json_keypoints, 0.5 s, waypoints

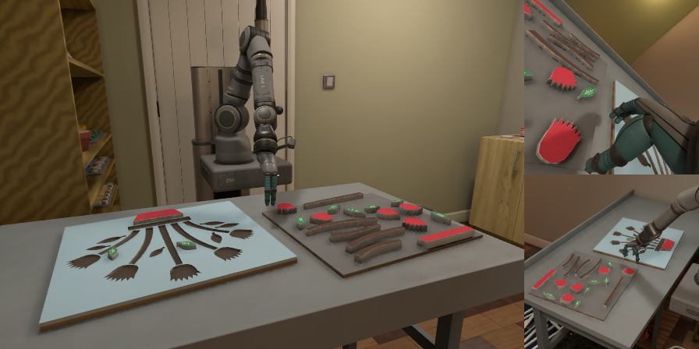R 442 1 64, -3 -1 -100, 94 -33 -2, 69, tips 13 -2 105, 18 80 105, 4 80 105. Base. Camera 1215 -286 329, -92 31 -24, 33 94 -2
{"arm": {"points": [445.6, 2.2, 184.3, 400.4, 15.2, 65.2, 484.4, -13.9, 63.4], "thumb": [13.1, -1.5, 104.7], "index": [18.0, 79.8, 105.2], "middle": [3.8, 80.2, 105.1]}, "base": [0.0, 0.0, 0.000]}

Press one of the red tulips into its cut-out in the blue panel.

{"arm": {"points": [426.4, 51.6, 165.4, 382.7, 58.0, 45.4, 470.2, 44.7, 45.4], "thumb": [13.2, -1.4, 104.7], "index": [18.0, 80.0, 105.1], "middle": [3.8, 79.7, 105.1]}, "base": [0.1, 0.1, 0.000]}
